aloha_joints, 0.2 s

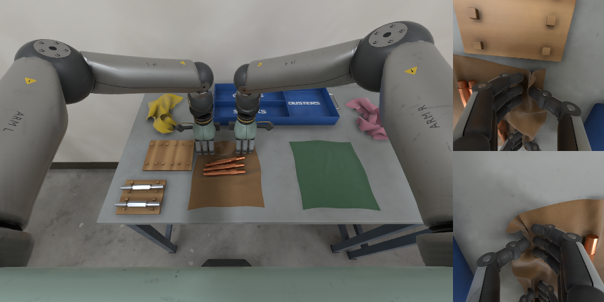R joints 100 7 -127 76 -58 19 -20, 582 -66 15, -4 -1 -100, -100 -1 4, 5, tips 0 -8 138, 23 13 144, 0 15 144, -23 13 144. L joints 95 12 -117 76 -66 12 -24, 578 76 16, -4 0 -100, 100 1 -4, 9, tips 0 9 138, 23 -17 144, 0 -17 144, -23 -17 144. Torso joints 767. Base. Head 0 54. Camera 130 0 623, 58 0 -82, 0 -100 0
[1.655, 0.210, -2.046, 1.334, -1.152, 0.214, -0.421, 0.07, 0.000, 0.009, 0.138, 0.023, -0.017, 0.144, 0.000, -0.017, 0.144, -0.023, -0.017, 0.144, 1.738, 0.124, -2.214, 1.327, -1.015, 0.334, -0.348, 0.04, 0.000, -0.008, 0.138, 0.023, 0.013, 0.144, 0.000, 0.015, 0.144, -0.023, 0.013, 0.144, 0.767, 0.000, 0.000, 0.000, -0.001, 0.949]

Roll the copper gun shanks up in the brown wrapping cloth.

[1.653, 0.212, -2.045, 1.338, -1.152, 0.212, -0.418, 0.00, 0.000, -0.004, 0.133, 0.023, -0.006, 0.142, 0.000, -0.006, 0.142, -0.023, -0.007, 0.142, 1.736, 0.125, -2.213, 1.331, -1.015, 0.331, -0.345, 0.00, 0.000, 0.005, 0.133, 0.023, 0.004, 0.142, 0.000, 0.005, 0.142, -0.023, 0.003, 0.141, 0.767, 0.000, 0.000, 0.000, -0.003, 0.949]
